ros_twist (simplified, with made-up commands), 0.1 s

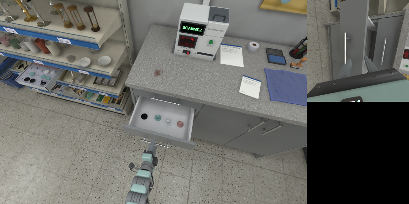R 362 237 728, 63 62 -47, 12 52 84, 46. Base. Head 60 60. Camera 253 57 1602, 25 43 -87, 87 -50 0

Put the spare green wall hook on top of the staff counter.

twist: {linear: {x: 0.060, y: 0.088, z: 0.113}, angular: {x: -0.76, y: -0.58, z: 0.60}}
gripper: {position: 0.046}
cmd_vel: {linear: {x: 0.000, y: 0.000}, angular: {z: 0.00}}
head: {pan: 0.00, tilt: 0.00}
